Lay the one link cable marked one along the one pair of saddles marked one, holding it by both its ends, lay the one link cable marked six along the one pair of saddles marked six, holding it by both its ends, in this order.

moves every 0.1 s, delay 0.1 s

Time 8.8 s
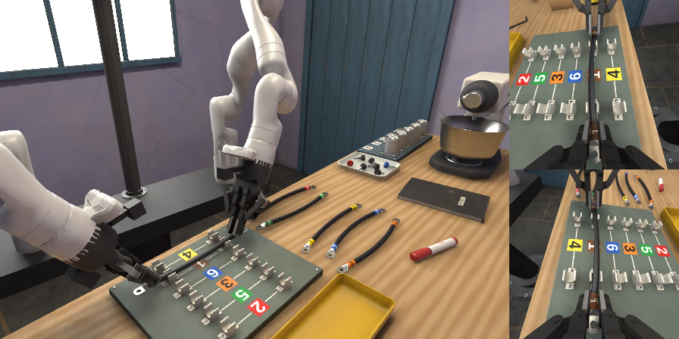C524 R456604367548580536572487432011e378490385 L491604406471584454427512568011e507484500

hold
L500500500
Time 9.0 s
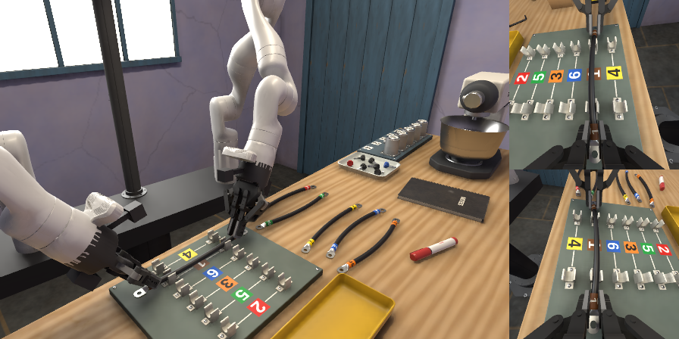C524 R456605367548581535572487432011e378489385 L491605406471584454427512568011e507484500

hold
hold
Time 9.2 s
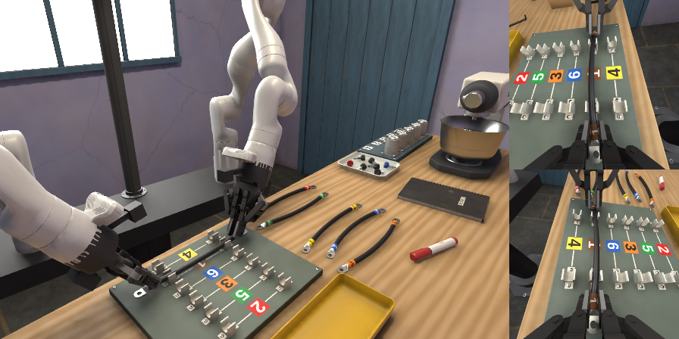C524 R456605367548581535572487432016e378489385 L491605406470584454427512568021e507484500

hold
hold
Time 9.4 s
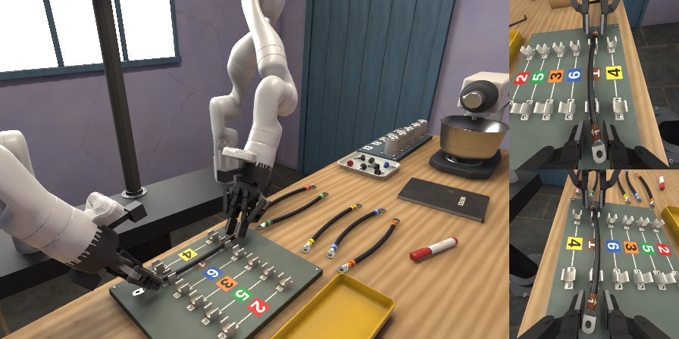C524 R456605367548581535572487432026e378489385 L491605406470584454427512568026e507484500

hold
hold
R499494501 L500494500
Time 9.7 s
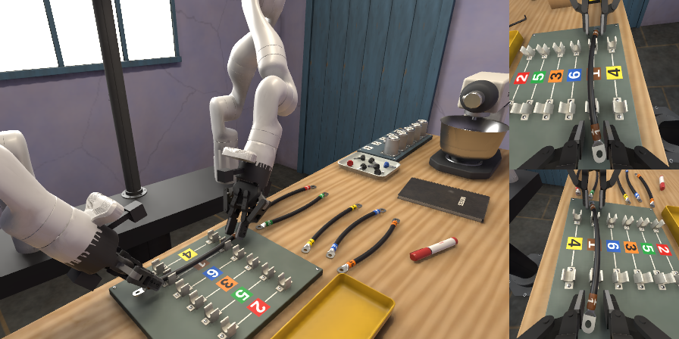C524 R456605367548581535572487432026e378489385 L491605406470584454427512568026e507484500

R499487502 L500487501
R503477504 L503477504
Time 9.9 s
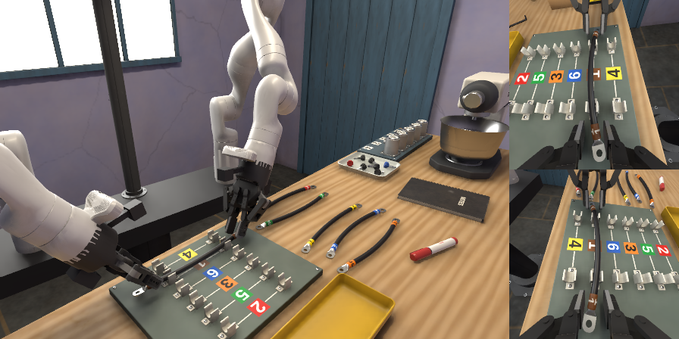C524 R455602368548581535572487432026e377488386 L491602406471583453427512568026e506483501

R510473506 L509473507
R525476512500499499500 L526476512500501500500e499491518
